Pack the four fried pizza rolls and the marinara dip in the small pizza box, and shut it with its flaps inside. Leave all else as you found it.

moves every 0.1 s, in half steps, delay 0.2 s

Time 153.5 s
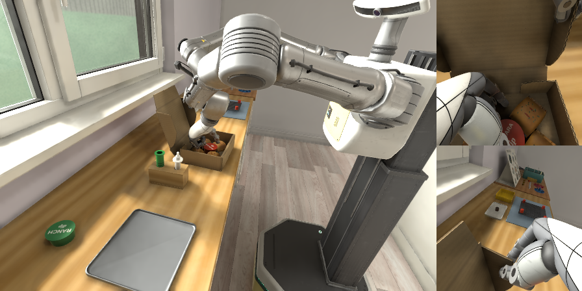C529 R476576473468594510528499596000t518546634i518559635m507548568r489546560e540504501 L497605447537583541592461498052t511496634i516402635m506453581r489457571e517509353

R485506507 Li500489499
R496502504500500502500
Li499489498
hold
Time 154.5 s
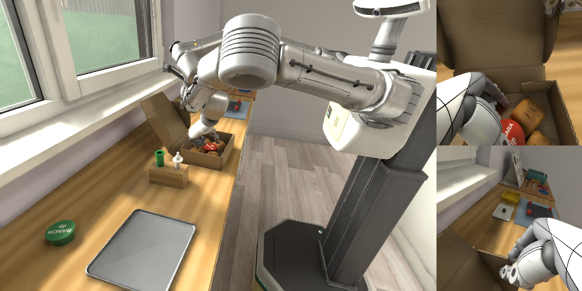C529 R470578475468594511528498596000t518546634i518559635m507548568r489546560e539507499 L497605447536583541592461498052t511496634i516402636m506453581r489457571e517508353

hold
Rt504516494i502484494
Rt501505498i500494498
Rt500499500i501500500 Li499491498
Ri501500500
Ri500501500
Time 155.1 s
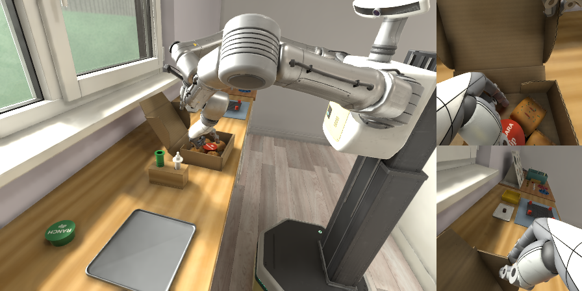C529 R470578475468594511528498596000t518544634i518561636m507548568r489546560e539507499 L497605447536583541592461498052t511496634i516402635m506453581r489457571e517509353

Rt500499500
Rt500497499i500502499
Rt498491500i499507499m500499503r500499503
Rt498488500i498511499m500497505r500498506
Rt498487500i498512500m500499507r500497507 Li498492499
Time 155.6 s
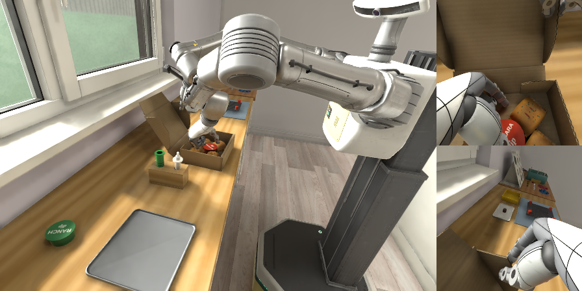C529 R470579475468594511528498596000t517542634i518562635m507548568r489546560e539507499 L497605447537583541592461498052t511496634i516402635m506453581r489457571e517509353

Rt498488500i499511500r500499506
Rt498489500i500510500m500500503r500500505
Rt498489500i500510500m500500502
Rt498489500i500510500m500500504r500500502 Li499492500
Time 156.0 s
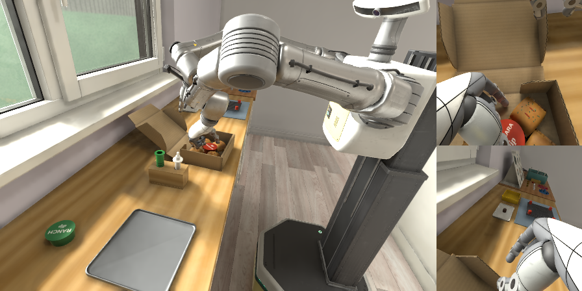C529 R470579475468594511528498596019t515527634i516577635m507547575r489543568e539507499 L497605447537583541592461498052t511496634i516402635m506453581r489457571e517509353

Rt498489500i500511500
Rt498489500i500511500 Li499492499
Rt498489500i500511500
Li499492498
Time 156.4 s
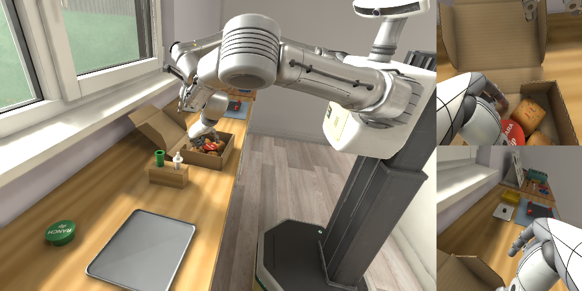C529 R470579475468594511528498596042t512511634i516593635m507547579r489544571e539507499 L497605447536583541592461498052t511496634i516402636m506453581r489457571e517508353

Ri500502500
hold
hold
hold
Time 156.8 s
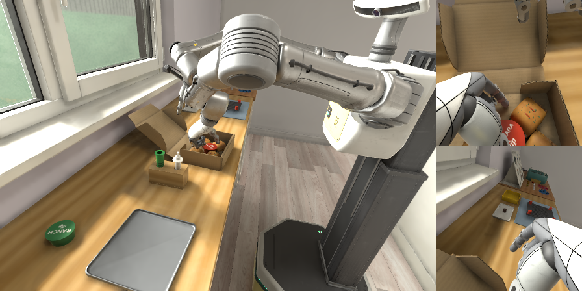C529 R470579475468594511528498596052t511504634i516599635m507547580r489544571e539507499 L497605447536583541592461498052t511496634i516402636m506453581r489457571e517508353

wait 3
R504498500 Li499493499
R508496499
R514490499
R518486499
R522486502498498500500
R523488510498494502500 L504504502
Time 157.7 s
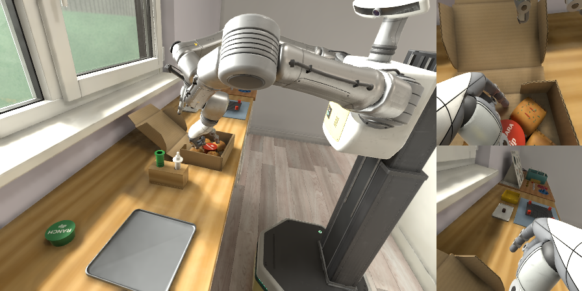C529 R471577474468594511528498596052t511504634i516599635m507547580r489544571e539505500 L497605447536583541592461498052t511496634i516402636m506453581r489457571e517508353

R522490526496484504500 L504490502
R522492542493474507500 L506474500
R524494552491470509500 L509448493i500499500
R525496554489468509500 L517428485500498500500i501505501
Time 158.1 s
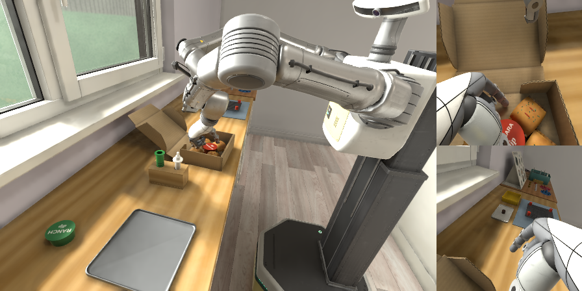C529 R476575479464593504516502599052t511504634i516599635m507547580r489544571e543499511 L497603447537583541592460498055t511496634i515396635m506453581r489457571e517507352

R518502547489468509500 L527430484500492502500i501506501
R507510540489466509500 L537444489502486504500i500505500
R495518531491466509500 L546468498504476506500e515456507
R486522525491468509500 L551488510507470507500i500501500e506462528
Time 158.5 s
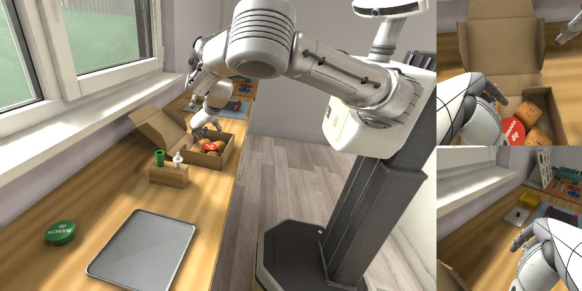C529 R479576487458590489495509599052t511504634i516599635m507547580r489544571e551496530 L501591444535583543592461502052t511496634i516401636m506453581r489457571e522498346

R484524521489468509500 L553496514507466509500e497476540
R484522521489466509500 L555498515507466509500e492486547
R484522521491466511500 L555496515509464509500e488494553
R484522519491466511500 L555498515509464509500
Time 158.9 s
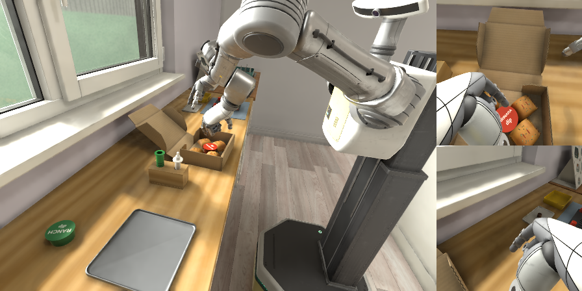C529 R476580491458586472470515594052t511504634i516599635m507547580r489544571e557500542 L510588446519582554592466520051t511496634i516402635m506453581r489457571e523492353

R482524520489466509500 L553498516509466509500
R482524520489468509500 L554498518507466509500
R481524516489468511500 L556498517507464509500
R479526508489466511500 L558500517507464509500
